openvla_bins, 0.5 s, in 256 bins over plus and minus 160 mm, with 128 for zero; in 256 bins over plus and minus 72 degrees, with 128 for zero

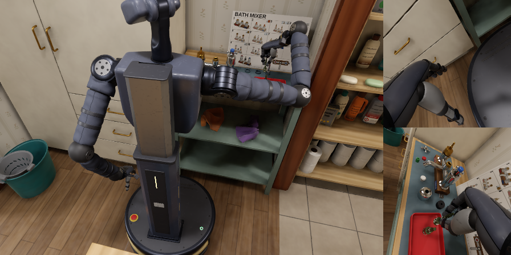R 372 -324 1321, -2 73 68, -76 -45 46, 0, tips 15 37 124, 16 56 126, 7 44 69, -10 41 61, -21 40 55. L -351 304 1519, -1 73 68, -16 67 -72, 96, tips 15 12 123, 21 -106 124, 4 -106 125, -13 -107 122, -28 -104 102. Base. Camera 1673, 1 -73 -68

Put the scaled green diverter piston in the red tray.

183 152 160 128 122 123 1 128 128 128 128 128 128 128 128 128 128 128 128 128 128 128 128 128 128 128 128 128 255 128 128 128 128 128 128 128 128 128 128 128 128 128 128 128 128 128 128
